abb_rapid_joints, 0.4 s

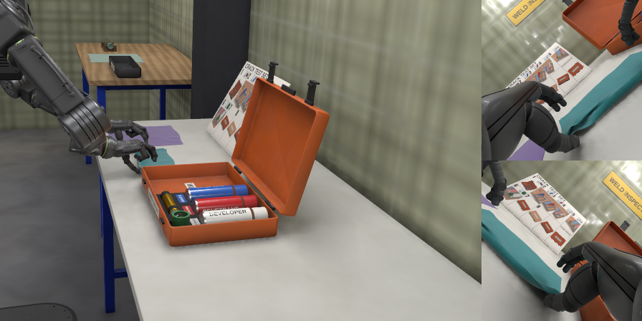R joints 42 34 -106 108 -41 -79 109, 433 -61 30, 57 7 -82, 81 10 58, 47, tips 13 10 105, 20 70 106, 5 69 106, -8 34 54, -18 33 48. L joints -3 38 -48 111 -52 -40 85, 439 125 31, 57 -10 -81, -80 15 -58, 48, tips 13 -9 104, 21 -70 106, 5 -70 105, -8 -34 55, -18 -33 48. Torso joints 812. Base. Camera 171 -1683 607, 31 89 -32, 95 -31 5
T_ROB_R: MoveAbsJ [42.2,33.9,-106.2,108.2,-40.6,-79.2,109.0], vmax, fine, tool0;
T_ROB_R: g_MoveTo 46.7;
T_ROB_R: Set_thumb [12.7,10.0,104.7];
T_ROB_R: Set_index [20.3,69.6,105.6];
T_ROB_R: Set_middle [5.4,68.9,105.5];
T_ROB_R: Set_ring [-8.1,33.5,54.5];
T_ROB_R: Set_little [-18.2,33.4,47.9];
T_ROB_L: MoveAbsJ [-3.0,38.0,-47.7,111.1,-52.3,-40.2,84.8], vmax, fine, tool0;
T_ROB_L: g_MoveTo 48.4;
T_ROB_L: Set_thumb [12.8,-9.2,104.2];
T_ROB_L: Set_index [20.5,-70.2,105.7];
T_ROB_L: Set_middle [5.1,-70.2,105.0];
T_ROB_L: Set_ring [-8.5,-33.7,54.8];
T_ROB_L: Set_little [-18.1,-33.0,47.6];
Set_torso [811.7];
Set_base [0.0,0.0,0.0];

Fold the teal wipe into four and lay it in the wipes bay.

T_ROB_R: MoveAbsJ [39.6,39.6,-97.8,120.0,-34.1,-74.6,92.1], vmax, fine, tool0;
T_ROB_R: g_MoveTo 50.6;
T_ROB_R: Set_thumb [12.7,7.2,104.7];
T_ROB_R: Set_index [20.2,70.6,105.5];
T_ROB_R: Set_middle [5.2,70.6,105.7];
T_ROB_R: Set_ring [-8.2,33.6,54.7];
T_ROB_R: Set_little [-17.7,33.0,49.3];
T_ROB_L: MoveAbsJ [5.7,44.0,-51.7,118.8,-34.3,-46.0,67.1], vmax, fine, tool0;
T_ROB_L: g_MoveTo 51.0;
T_ROB_L: Set_thumb [12.8,-7.6,104.4];
T_ROB_L: Set_index [20.6,-70.4,105.6];
T_ROB_L: Set_middle [5.2,-70.6,104.9];
T_ROB_L: Set_ring [-8.6,-34.0,54.9];
T_ROB_L: Set_little [-18.1,-33.2,48.8];
Set_base [0.0,0.1,0.0];
